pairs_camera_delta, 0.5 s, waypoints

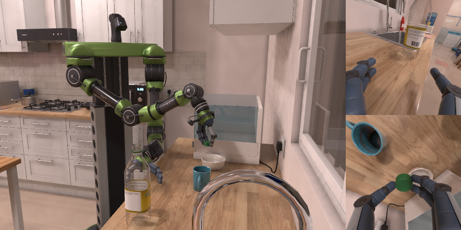R 159 122 1279, 14 94 29, -48 -19 86, 29, tips 0 -23 145, 12 24 147, -12 21 146. L -115 259 1144, 19 43 -88, -97 -2 -22, 115, tips 0 67 145, 12 -65 147, -12 -66 147. Camera 558, 0 -98 -21

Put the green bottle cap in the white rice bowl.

R: position x=+43 y=+38 z=+111 rotation rx=-0.5 ry=-1.6 rz=-0.9 grip=-15 thumb thumb_x=+0 thumb_y=+8 thumb_z=-2 index index_x=+0 index_y=-8 index_z=-2 middle middle_x=+0 middle_y=-4 middle_z=-1 | L: position x=+0 y=+1 z=+3 rotation rx=-0.1 ry=-0.3 rz=+0.1 grip=+1 thumb thumb_x=+0 thumb_y=+0 thumb_z=+0 index index_x=+0 index_y=+0 index_z=+0 middle middle_x=+0 middle_y=+1 middle_z=+0
